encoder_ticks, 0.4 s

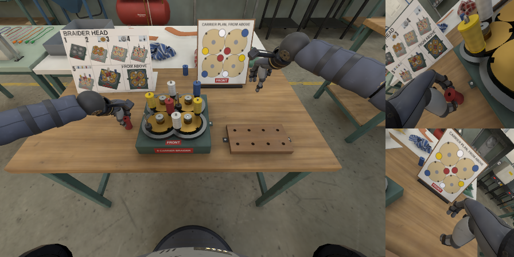R joints 89 46 -89 82 67 -60 40, 680 -259 169, 0 0 -100, 100 4 0, 51, tips 15 14 125, 24 79 126, 6 79 125, -10 40 66, -22 39 59. L joints 77 60 -94 103 47 -54 61, 582 292 51, 0 0 -100, -100 -4 0, 25, tips 14 -24 124, 24 -65 126, 6 -64 124, -10 -40 61, -21 -39 56. Torso joints 685. Base. Head 0 52. Camera 126 0 570, 62 0 -78, 0 -100 0
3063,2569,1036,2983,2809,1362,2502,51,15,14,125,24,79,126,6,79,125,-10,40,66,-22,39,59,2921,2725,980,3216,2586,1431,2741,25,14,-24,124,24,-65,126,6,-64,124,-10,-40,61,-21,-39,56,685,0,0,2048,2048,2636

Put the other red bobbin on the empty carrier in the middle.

3062,2569,1035,2983,2809,1363,2502,51,15,13,125,24,80,126,6,80,125,-10,40,66,-21,39,59,2981,2704,1023,3253,2641,1320,2748,10,16,-43,120,22,-54,123,6,-57,122,-10,-41,58,-21,-40,53,685,0,0,2048,2048,2636
